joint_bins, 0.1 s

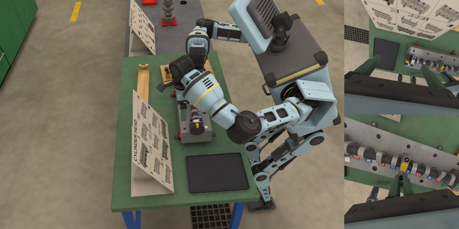R joints 118 25 -81 105 -87 99 51, 456 -68 188, 0 0 -100, 50 -87 0, 9. L joints 130 32 -73 79 -83 115 -130, 550 212 338, 0 0 -100, 0 -100 0, 110. Torso joints 405. Base. Camera 618 1098 1229, -2 -69 -72, -100 7 -4

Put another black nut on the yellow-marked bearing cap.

127 128 128 128 127 127 128 0 128 128 128 128 128 128 128 255 128 128 128 128
